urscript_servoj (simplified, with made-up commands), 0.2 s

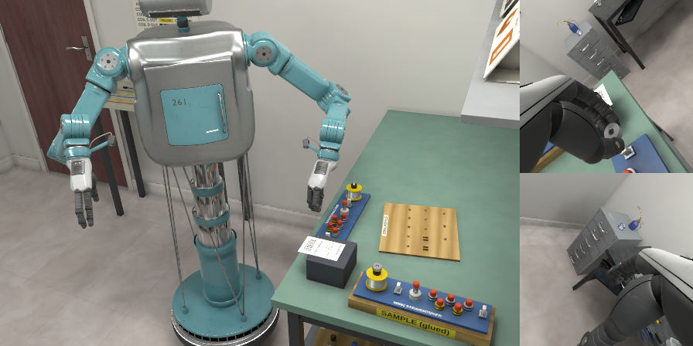R joints 31 35 -15 116 31 -95 26, 492 -283 1080, 0 0 -100, 100 0 0, 96, tips 15 -12 123, 21 106 124, 4 106 125. L joints -1 51 -5 110 58 -59 -13, 408 336 950, 0 0 -100, -86 51 0, 17, tips 15 -29 124, 24 -61 125, 7 -62 125. Torso joints 430. Base. Camera 1627 84 1778, -87 6 -49, 11 99 -7
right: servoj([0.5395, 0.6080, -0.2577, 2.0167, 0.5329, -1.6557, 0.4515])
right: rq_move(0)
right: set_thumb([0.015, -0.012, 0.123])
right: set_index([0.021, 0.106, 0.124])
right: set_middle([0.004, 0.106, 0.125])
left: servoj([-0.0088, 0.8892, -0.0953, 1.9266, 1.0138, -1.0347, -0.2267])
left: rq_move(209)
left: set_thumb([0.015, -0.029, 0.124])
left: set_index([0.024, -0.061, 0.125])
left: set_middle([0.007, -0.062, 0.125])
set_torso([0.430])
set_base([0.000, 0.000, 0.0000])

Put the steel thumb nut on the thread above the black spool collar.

right: servoj([0.5390, 0.6085, -0.2567, 2.0164, 0.5338, -1.6547, 0.4509])
left: servoj([-0.0163, 0.8962, -0.0823, 1.9445, 1.0082, -1.0437, -0.2021])
left: rq_move(249)
left: set_thumb([0.015, -0.037, 0.122])
left: set_index([0.023, -0.058, 0.124])
left: set_middle([0.007, -0.057, 0.123])
set_base([0.000, 0.000, 0.0001])
